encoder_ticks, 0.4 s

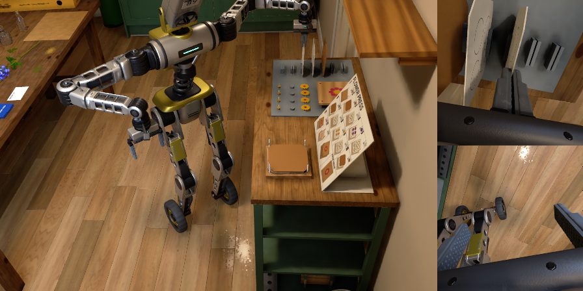R joints 92 89 -100 131 -95 85 -137, 300 -340 124, 0 0 -100, 0 -100 0, 110. L joints 90 129 -88 97 90 -92 -72, 112 637 167, 0 0 -100, -64 -77 0, 1. Torso joints 461. Base. Camera 1560 -718 1253, -65 36 -67, 54 84 -8
3098,3059,915,3542,970,3009,486,110,3068,3514,1048,3148,3077,1005,1227,1,461,0,0,2048

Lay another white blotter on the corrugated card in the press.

3098,3060,915,3542,970,3009,485,110,3051,3511,1105,3147,3092,962,1231,0,461,0,0,2048
